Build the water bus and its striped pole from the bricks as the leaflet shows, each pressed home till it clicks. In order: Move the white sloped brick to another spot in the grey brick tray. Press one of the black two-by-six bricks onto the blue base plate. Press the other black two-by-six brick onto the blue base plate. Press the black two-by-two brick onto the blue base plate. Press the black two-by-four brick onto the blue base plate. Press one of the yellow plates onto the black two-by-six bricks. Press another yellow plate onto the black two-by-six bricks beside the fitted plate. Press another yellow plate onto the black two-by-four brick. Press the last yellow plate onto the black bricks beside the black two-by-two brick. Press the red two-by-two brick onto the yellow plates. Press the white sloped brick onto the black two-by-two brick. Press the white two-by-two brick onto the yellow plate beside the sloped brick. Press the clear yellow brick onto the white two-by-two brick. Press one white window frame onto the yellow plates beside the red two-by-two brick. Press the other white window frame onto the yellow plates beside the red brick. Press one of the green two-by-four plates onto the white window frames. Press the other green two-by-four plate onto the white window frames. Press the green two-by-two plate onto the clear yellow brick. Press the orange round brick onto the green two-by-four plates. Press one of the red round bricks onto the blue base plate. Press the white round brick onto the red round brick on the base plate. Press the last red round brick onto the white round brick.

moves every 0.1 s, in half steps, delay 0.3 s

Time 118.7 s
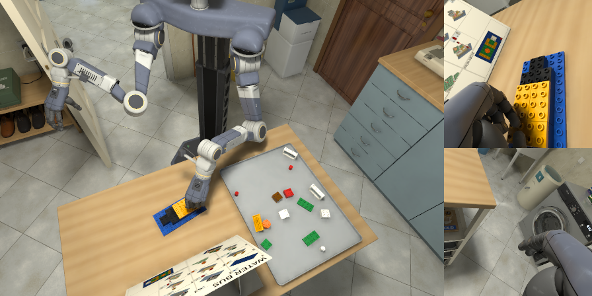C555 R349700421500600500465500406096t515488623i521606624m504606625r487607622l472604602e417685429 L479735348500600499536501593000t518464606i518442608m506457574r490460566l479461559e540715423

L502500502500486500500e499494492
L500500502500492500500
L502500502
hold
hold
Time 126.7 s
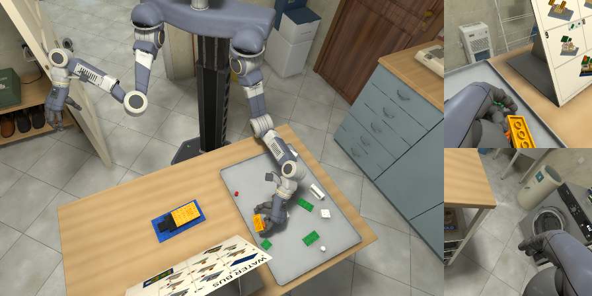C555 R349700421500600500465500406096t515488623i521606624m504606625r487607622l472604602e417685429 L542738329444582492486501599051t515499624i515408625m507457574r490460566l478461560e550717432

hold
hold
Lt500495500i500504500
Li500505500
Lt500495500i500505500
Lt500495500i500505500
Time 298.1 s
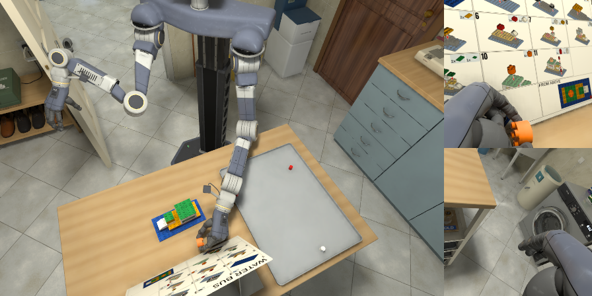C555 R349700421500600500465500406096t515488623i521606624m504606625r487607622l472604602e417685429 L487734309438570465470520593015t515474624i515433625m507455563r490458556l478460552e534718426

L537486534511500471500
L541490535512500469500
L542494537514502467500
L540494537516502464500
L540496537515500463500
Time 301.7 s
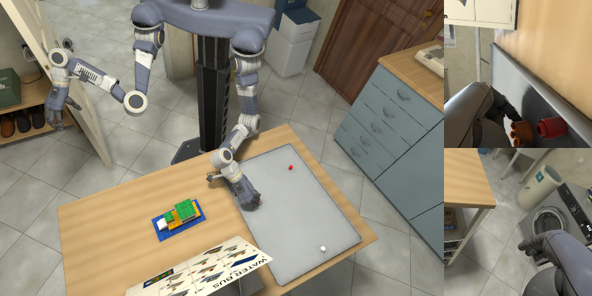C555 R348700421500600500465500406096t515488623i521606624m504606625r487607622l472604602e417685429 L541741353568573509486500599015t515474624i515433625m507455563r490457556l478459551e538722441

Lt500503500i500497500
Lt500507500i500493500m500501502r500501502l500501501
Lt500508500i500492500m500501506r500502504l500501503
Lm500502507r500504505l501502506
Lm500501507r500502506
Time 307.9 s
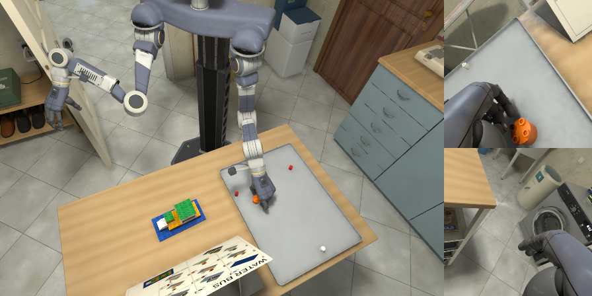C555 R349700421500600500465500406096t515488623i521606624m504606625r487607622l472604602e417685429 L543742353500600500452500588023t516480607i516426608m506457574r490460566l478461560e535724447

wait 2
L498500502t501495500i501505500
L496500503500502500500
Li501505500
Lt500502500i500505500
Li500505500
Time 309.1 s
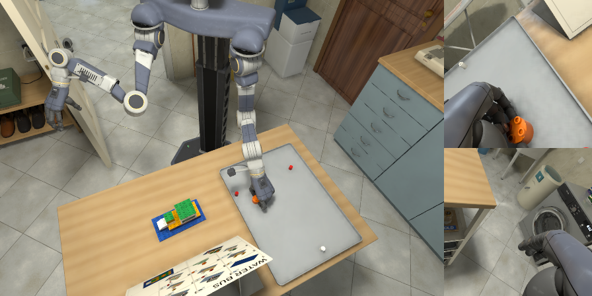C555 R349700421500600500465500406096t515488623i521606624m504606625r487607622l472604602e417685429 L542743353500600500453500588018t517478607i517434608m506457574r490460566l478461560e534724448

Lm500500497r500500497l501500497
L500500500m500500497r500500497
Lm500500497r500500497l500500498
L500498500m500500497r500500497l500500498
L500492500
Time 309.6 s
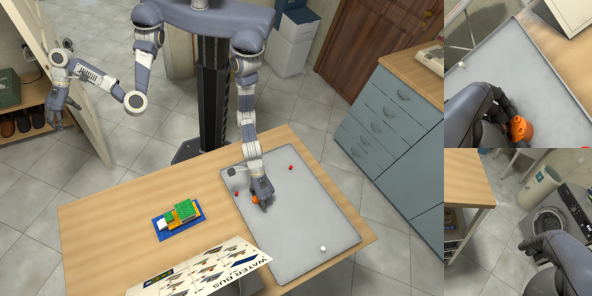C555 R348700421500600500465500406096t515488623i521606624m504606625r487607622l472604602e417685429 L542743353500600500453500588014t517475607i518434608m506457570r490460562l479461556e534724448

L498482500m500500497r500499498l500499498
L486470499
L469460496
L443458488m500499499r499499499l500499499
L421462482e514486446
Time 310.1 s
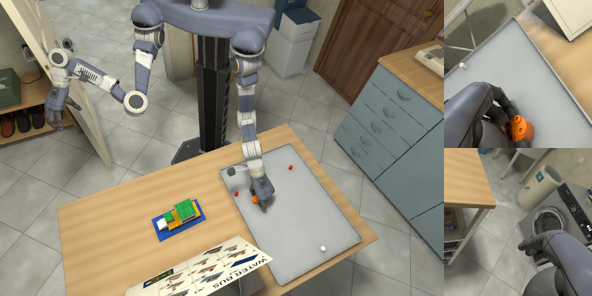C555 R349700421500600500465500406096t515488623i521606624m504606625r487607622l472604602e417685429 L542742353500600500453500588014t517475607i518434608m506457565r491460558l479460553e535724447

L408466479
L402468478m500499499r500498499l500499499
L396468477
L396468477
L398468477
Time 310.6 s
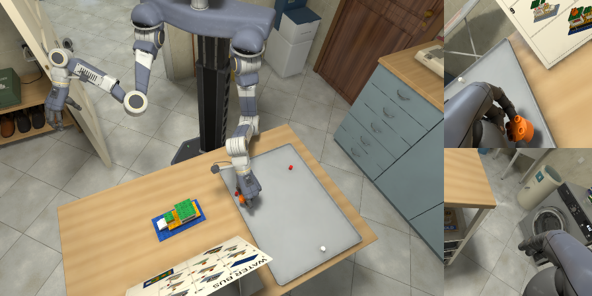C555 R349700421500600500465500406096t515488623i521606624m504606625r487607622l472604602e417685429 L525732349500600500453500588015t517475607i518434608m506456563r490459557l478459552e537721435

L400470476
L402470476
L406472479e453456444
L415478481e455460456
L428484485e457466467
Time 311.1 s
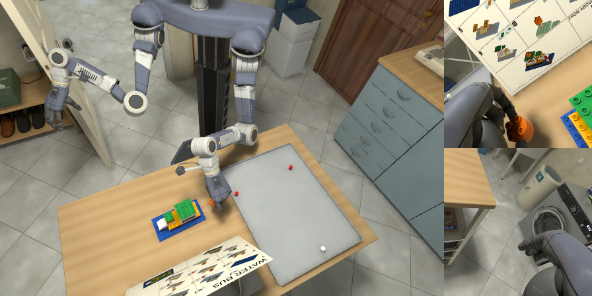C555 R349700421500600500465500406096t515488623i521606624m504606625r487607622l472604602e417685429 L496723342501600500453500588015t517475607i518434608m506455562r490457556l478458551e529712416

L447498490
L464510493
L483516497
L496512499
L502508502
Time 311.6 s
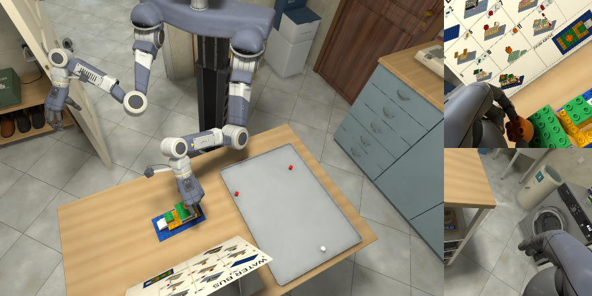C555 R348700421500600500465500406096t515488623i521606624m504606625r487607622l472604602e417685429 L474719337501600500453500588015t517475607i518434608m506455562r490457556l478458551e517702405

hold
hold
hold
hold
hold
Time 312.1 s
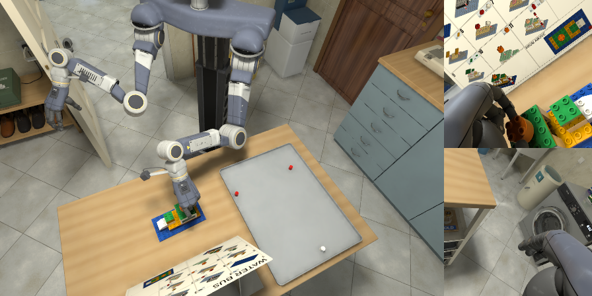C555 R348700421500600500465500406096t515488623i521606624m504606625r487607622l472604602e417685429 L472722336500600500453500588015t517475607i518434608m506455562r490457556l478458551e515703405

hold
L502502502
L505506503
L505508503500498502500
L502508502
L500512502500500500500
L501516504
L503518506506500497500
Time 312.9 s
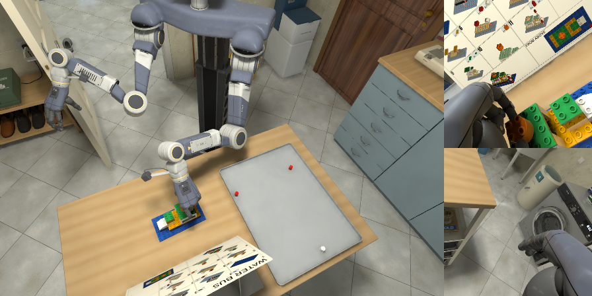C555 R348700421500600500465500406096t515488623i521606624m504606625r487607622l472604602e417685429 L472723336499600500452499588015t517475607i518434608m506455562r490457556l478458551e516703406

L503524506509500496500
L501520506500500500500
L503518506493500503500
L503508504
L500498502504500499500
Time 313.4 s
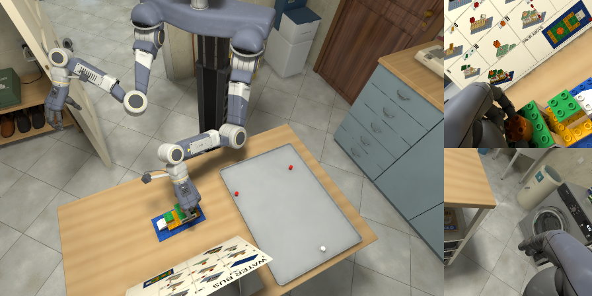C555 R348700421500600500465500406096t515488623i521606624m504606625r487607622l472604602e417685429 L472726336501600502452499588015t517475606i518433607m506455562r490457556l478458551e515703406

L500496502
hold
hold
hold
hold
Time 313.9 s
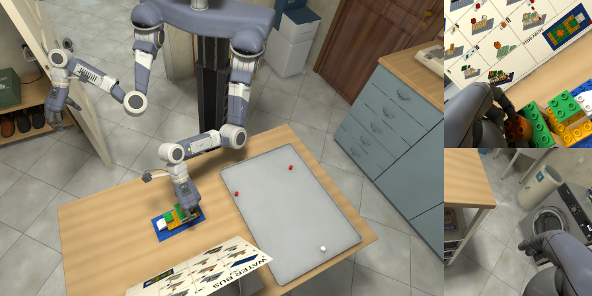C555 R348700420500600501465501406096t515488623i521606624m504606625r487607622l472604602e417685429 L472725336500600500453499588015t518475607i518434608m506455562r490457556l478458551e516704407

hold
Lt500490496i501511495
Lt500499500i500501500
Lt500501500i500499500
Lt500503500i500497500
Lt500505501i500497500
Lt499506500i499494500m500501502r500501502l500501501
Lt499503499m500501507r500501504l500502504
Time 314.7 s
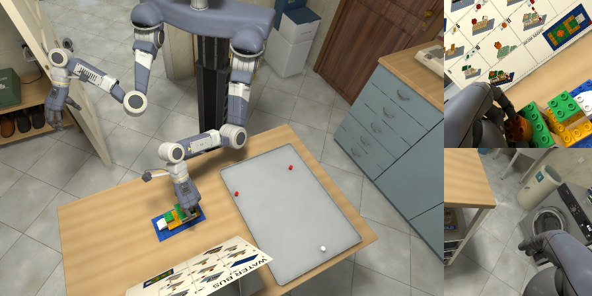C555 R348700421500600500465500406096t515488623i521606624m504606625r487607622l472604602e417685429 L472725336500600500453500588017t517476607i517432608m506455562r490457556l478458551e516704407

Lm500502507l501503504
Li500499499m500501507r500501506l501501505
Lm500500505
Lm500499504r500501505l500500503
L502494502r500500502
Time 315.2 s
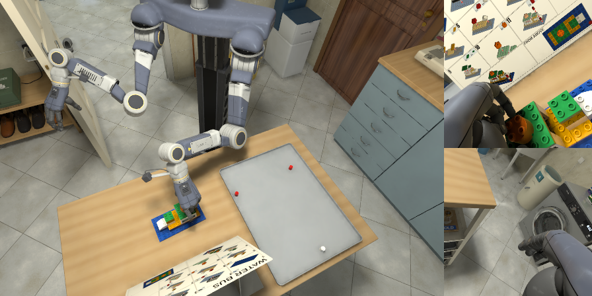C555 R348700421500600500465500406096t515488623i521606624m504606625r487607622l472604602e417685429 L472725336500600500453500588024t516481607i516426608m506457569r490459560l478461554e516704407

L502486502r500500502l500500502
L500476502
L500474502
L500478500
L502484502
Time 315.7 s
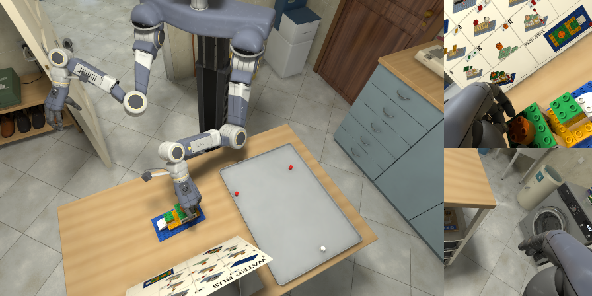C555 R348700421500600500465500406096t515488623i521606624m504606625r487607622l472604602e417685429 L473723336500600500453500588024t516481606i517426607m506456574r490460565l478461559e516704406

hold
hold
hold
L507494503t500496500i500505500
L516492507
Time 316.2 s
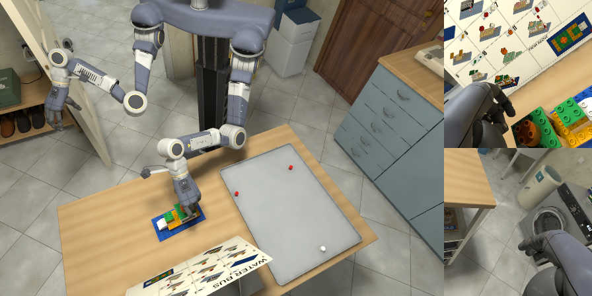C555 R348700421500600500465500406096t515488623i521606624m504606625r487607622l472604602e417685429 L472719336500600500453500588024t516481606i517426607m506456574r490459566l478461559e515702405

L536500518498504500500
L556510528498508498500i501505500
L576520537498510498500t501497500e557542544
L589526542498510498500
L594528545498512498500t501497500
L594528545498512498500
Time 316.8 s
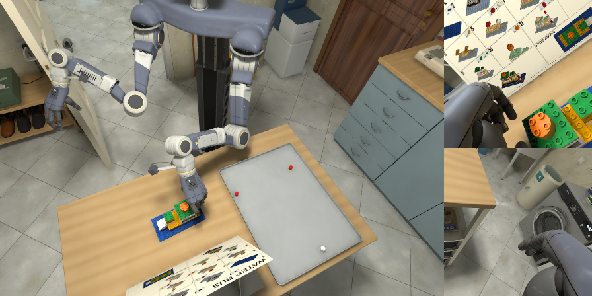C555 R348700421500600500465500406096t515488623i521606624m504606625r487607622l472604602e417685429 L480720340500600499455501589018t516477606i517431607m506456574r490459566l478461559e521707409

L592528546498512498500t500498499i500504499r500500499
L590528544498512498500t500498500i499500500r500501500
L580528538498510498500t500497499i500504499r500500499
L567528532500506498500t500500501i500499501r500500501
L550530525500504498500
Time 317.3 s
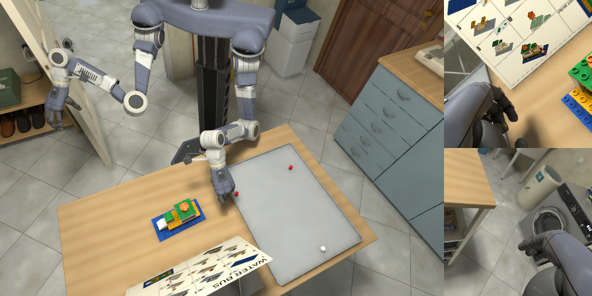C555 R349700421500600500465500406096t515488623i521606624m504606625r487607622l472604602e417685429 L505727351501600497466503594012t517473606i518435607m506456574r490459566l478461559e534720431

L534532518500504498500
L518526509
L507516503
L502508502
hold
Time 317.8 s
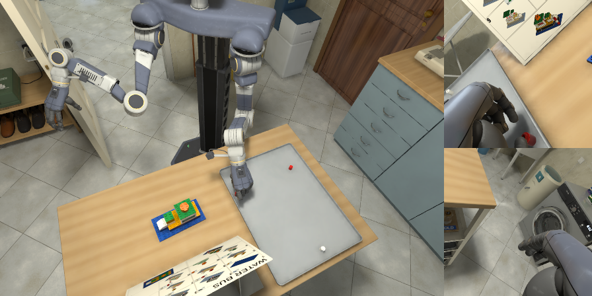C555 R349700421500600500465500406096t515488623i521606624m504606625r487607622l472604602e417685429 L521736359502600495472505596011t517472607i518435608m506456574r490460566l478460559e532725452

hold
hold
L500508502
L502516502
L502520502
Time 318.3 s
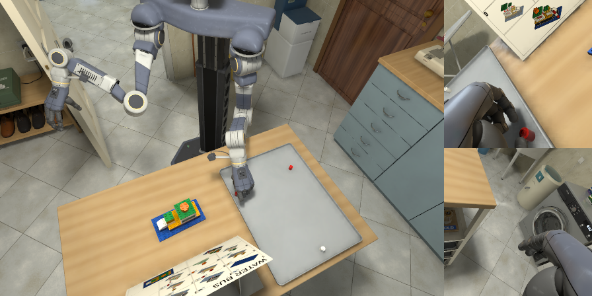C555 R349700421500600500465500406096t515488623i521606624m504606625r487607622l472604602e417685429 L522738359502600495472505596011t517472607i518435608m506456574r490460566l478460559e531725454

L500520502
L500516502
L500510502
hold
hold
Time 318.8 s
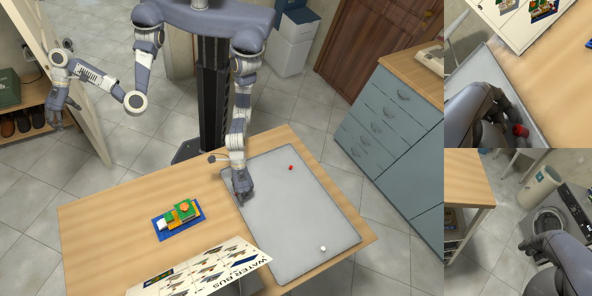C555 R349700421500600500465500406096t515488623i521606624m504606625r487607622l472604602e417685429 L522743359502600495472505596011t517472607i518435608m506456574r490460566l478460559e530725456

hold
Lt500495500i500505500
hold
Li500505500
Lt500497500i501505500
Lt500501499i500502499
Lt501498497i501505497m500500499r500500498l501500499
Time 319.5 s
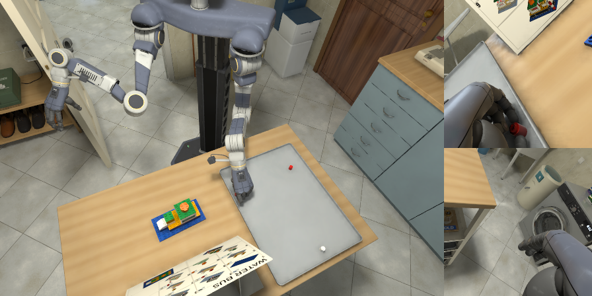C555 R349700421500600500465500406096t515488623i521606624m504606625r487607622l472604602e417685429 L522744359502600495472505596006t517469607i518438608m506456574r490460566l478460559e529725457

Lt501493495i501508495m500500497r500500497l501500497
Lt501491495i502508495
L502496502i502510496m500500497r500500497
L502488502t501491496m500500497r500500497l500500498
L498472502m500500497l500500498
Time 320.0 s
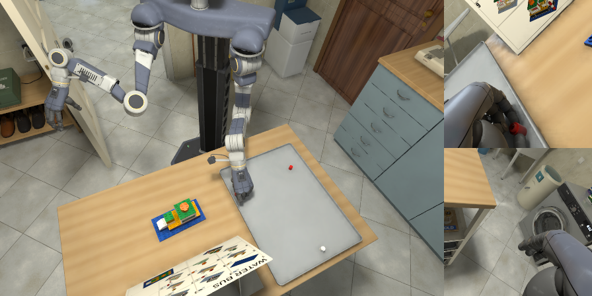C555 R349700421500600500465500406096t515488623i521606624m504606625r487607622l472604602e417685429 L522744359502600495472505596003t518467606i518441607m506456572r490460565l479460558e529725457

L494456503498502502500i501510495m500500497r500500497l500499498
L481446506498508502500
L455442509500518500500m500500497r500500497l500499498
L429448509502528500500
L412462506500534500500m500500497r500499498l500499498e519492452
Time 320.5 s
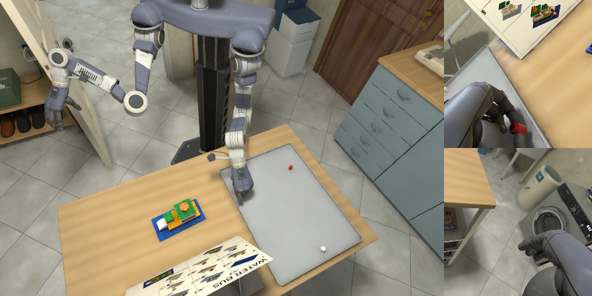C555 R349700421500600500465500406096t515488623i521606624m504606625r487607622l472604602e417685429 L522738359501600495473505596003t518467606i519441608m506456568r490460561l479460555e531725454

L407476503500538500500
L408486499500538500500
L411490494500538500500m500499499r499499499l500500499
L417492489500538500500
L417492483500538502500
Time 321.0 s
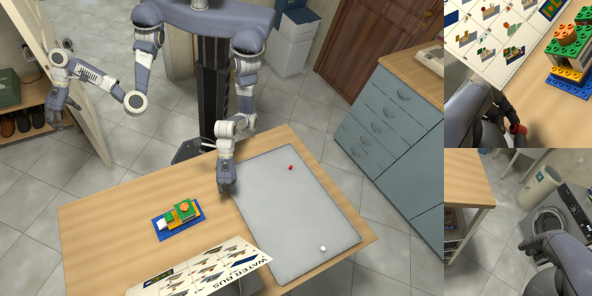C555 R348700421500600500465500406096t515488623i521606624m504606625r487607622l472604602e417685429 L502726360500600495499505600003t518467606i518441608m506456564r491459557l478459552e535723443

L419492479500538502500r500498499
L422492474498538502500
L425492469498538502500
L426492463500538500500
L427492457498536500500e487456431
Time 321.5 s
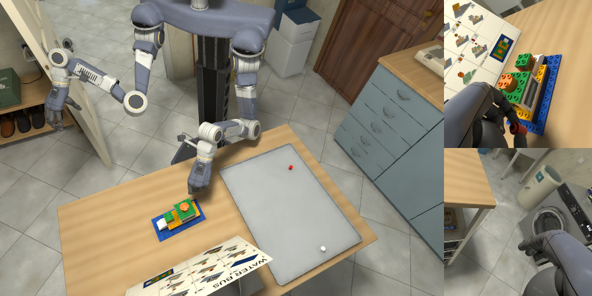C555 R348700421500600500465500406096t515488623i521606624m504606625r487607622l472604602e417685429 L478724357499600496535504594003t518467606i518441608m506455563r490458556l478458551e535719428

L428496451498536502500
L429500446500538502500
L430506442500538502500
L433518437498536502500
L447534445498528502500
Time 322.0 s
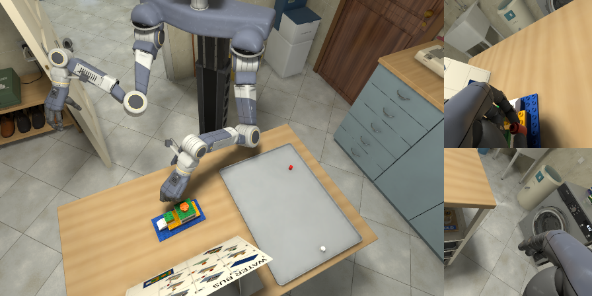C555 R348700421500600500465500406096t515488623i521606624m504606625r487607622l472604602e417685429 L457723346498600496565504575003t518467606i518441608m506455563r490457556l478458551e530708410

L466548462498518502500
L484554479498510502500
L497550493
L504540499
L504526501498500500500
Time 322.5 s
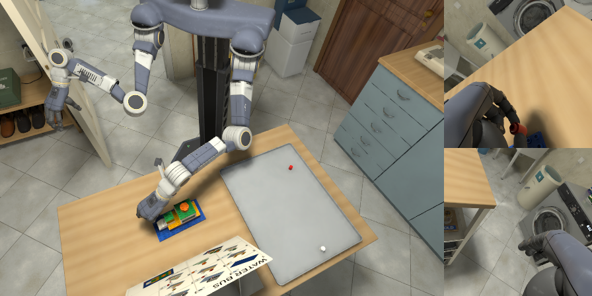C555 R348700421500600500465500406096t515488623i521606624m504606625r487607622l472604602e417685429 L441730331496600498584504553003t518467606i518441608m506455563r490457556l478458551e519696398

L502512502
L500504502
hold
hold
hold
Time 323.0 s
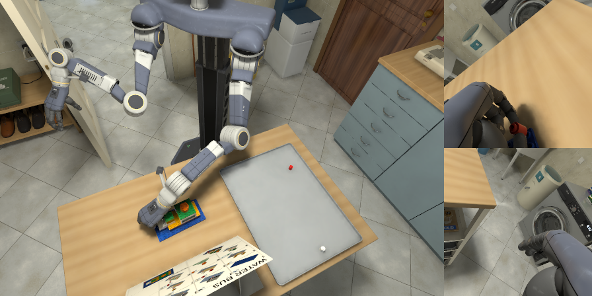C555 R348700421500600500465500406096t515488623i521606624m504606625r487607622l472604602e417685429 L440739330496600497585505552003t518467606i518441608m506455563r490457556l478458551e518697400

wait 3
L502504502
L504508501
L504510501t500491496i502510494
L502508502
L502510502
L502510502
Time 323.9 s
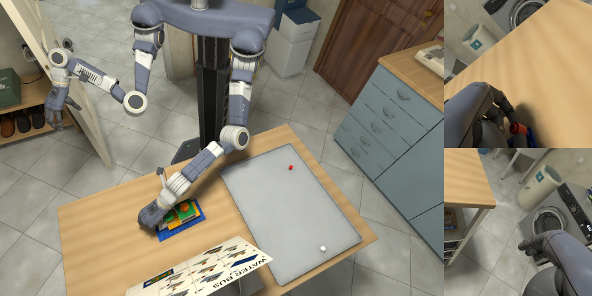C555 R348700421500600500465500406096t515488623i521606624m504606625r487607622l472604602e417685429 L440741330496600497585505552003t518467606i518441608m506455563r490457556l478458551e517698400

L503514504500500498500
L503518504502500498500
hold
hold
L502514502
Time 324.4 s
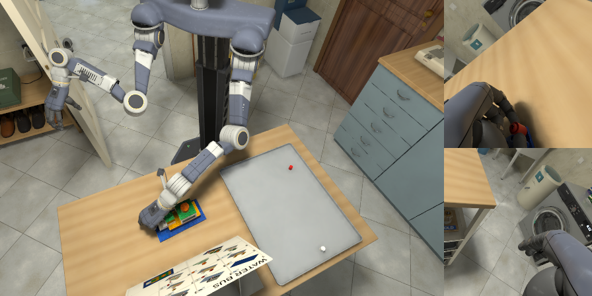C555 R349700421500600500465500406096t515488623i521606624m504606625r487607622l472604602e417685429 L440742330496600497585505552003t518467606i518441608m506455563r490457556l478458551e517698400

L502510502
L502508502500500500500
hold
hold
L502502502
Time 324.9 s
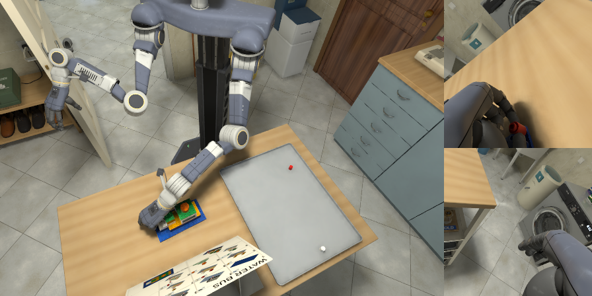C555 R349700421500600500465500406096t515488623i521606624m504606625r487607622l472604602e418685429 L440742330496600497585505552003t517467606i518441608m506455563r490457556l478458551e517698400

L502496502
L502490502
L503488504
L503488504
L503492504
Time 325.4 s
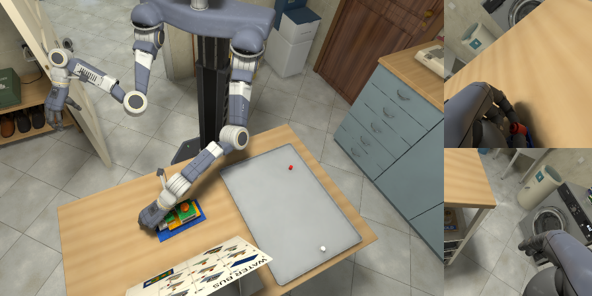C555 R348700421500600500465500406096t515488623i521606624m504606625r487607622l472604602e417685429 L440742330496600497585504552003t517467606i518441608m506455563r490457556l478458551e517698400

hold
hold
hold
L500498502
hold
hold
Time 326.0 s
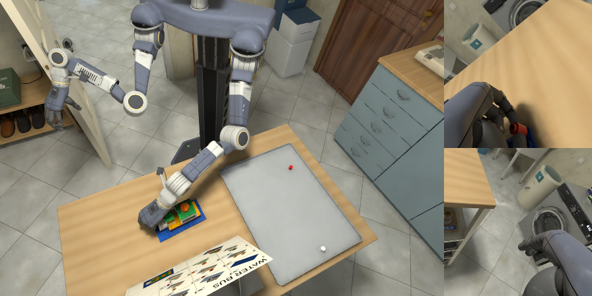C555 R348700421500600500465500406096t515488623i521606624m504606625r487607622l472604602e417685429 L440740330496600497585505552003t517467606i518441608m506455563r490457556l478458551e517698400

L502502502500500498500
L504504499497500496500
L502506500
L502508502
L502510502
L502512502
L503512504
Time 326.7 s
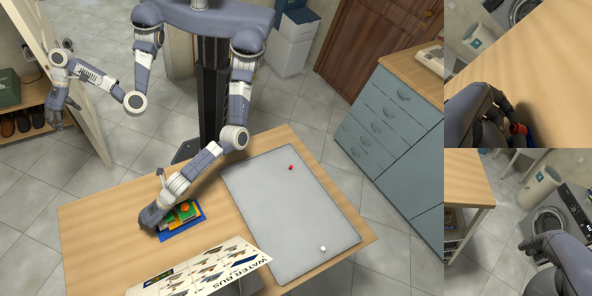C555 R348700421500600500465500406096t515488623i521606624m504606625r487607622l472604602e417685429 L441741329498600496585504552003t517467606i518441608m506455563r490457556l478458551e517697400

L503516504502500500500
L503518504
L503516504
L503512504
L502510502
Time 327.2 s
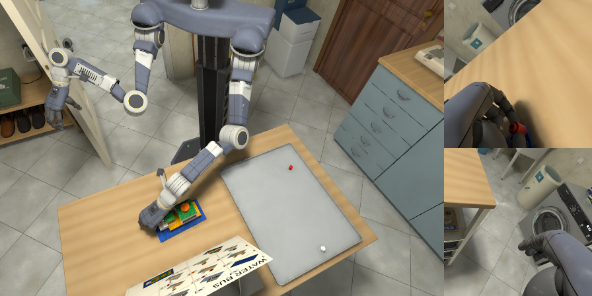C555 R349700421500600500465500406096t515488623i521606624m504606625r487607622l472604602e417685429 L441742329497600496585504552003t517467606i518441608m506455563r490457556l478458551e517698400

L502508502
hold
hold
L502502502
L502496502
L502490502
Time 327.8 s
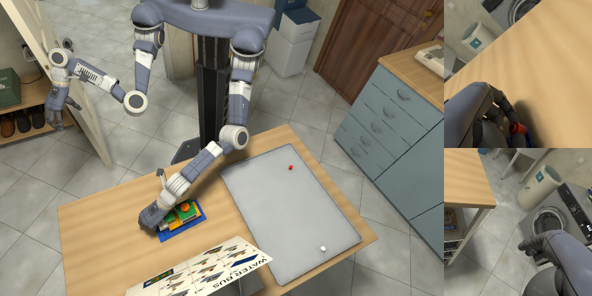C555 R349700421500600500465500406096t515488623i521606624m504606625r487607622l472604602e417685429 L441742329498600496585504552003t517467606i518441607m506455563r490457556l478458551e517698400

L503488504
L503488504
L503492504
hold
hold
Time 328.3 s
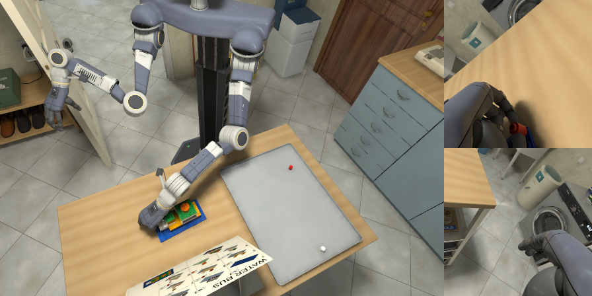C555 R348700421500600500465500406096t515488623i521606624m504606625r487607622l472604602e417685429 L441741329498600497585503552003t517467606i518441608m506455563r490457556l478458551e517697400

L500498502
hold
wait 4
L502502500
L504504499
L504506499
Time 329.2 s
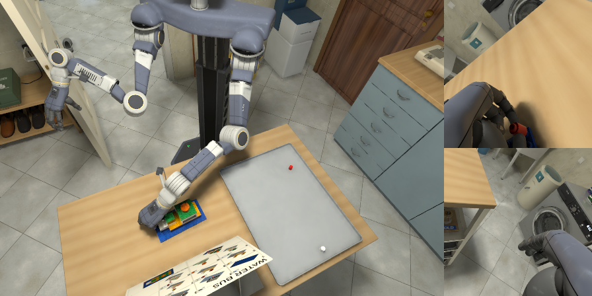C555 R348700421500600500465500406096t515488623i521606624m504606625r487607622l472604602e417685429 L441740329498600497585504552003t517467606i518441608m506455563r490457556l478458551e517697400

L504508501
L502510502
L502510502
L503512504t502492497i502511494
L503516504
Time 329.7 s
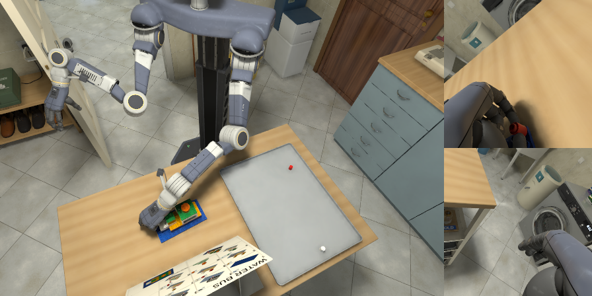C555 R348700421500600500465500406096t515488623i521606624m504606625r487607622l472604602e417685429 L441742329498600497585503552003t517467606i518441608m506455563r490457556l478458551e517697400

L503518504502500498500
hold
L503512504
L503510504
L503508504500500500500
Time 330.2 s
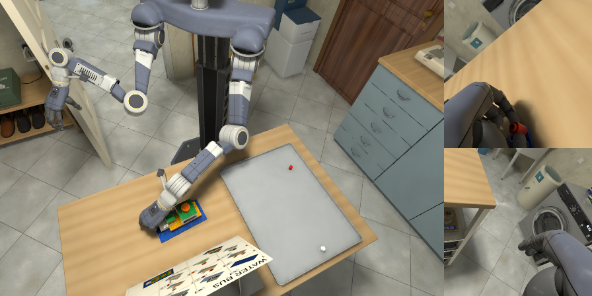C555 R349700421500600500465500406096t515488623i521606624m504606625r487607622l472604602e417685429 L441742329498600496585504552003t518467606i518441607m506455563r490457556l478458551e517697400

Le504498497
hold
hold
L503502504
L503496504
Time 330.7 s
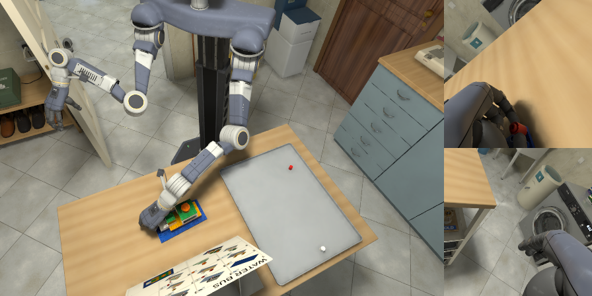C555 R348700421500600500465500406096t515488623i521606624m504606625r487607622l472604602e417685429 L441742329498600496585504552003t518467606i518441608m506455563r490457556l478458551e517697400

L501492504
L501488504
L503488504
L502490502
hold
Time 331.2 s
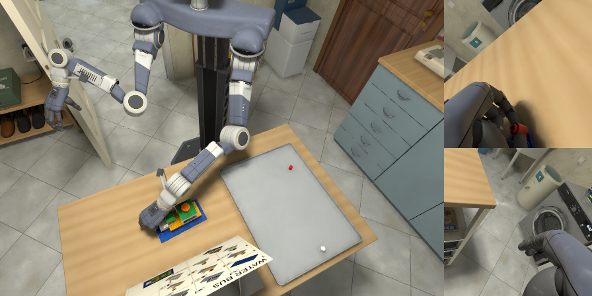C555 R348700421500600500465500406096t515488623i521606624m504606625r487607622l472604602e417685429 L441742329498600496585503552004t518467607i518442608m506455563r490457556l478458551e517697400

hold
hold
hold
hold
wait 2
L502500500497500496500
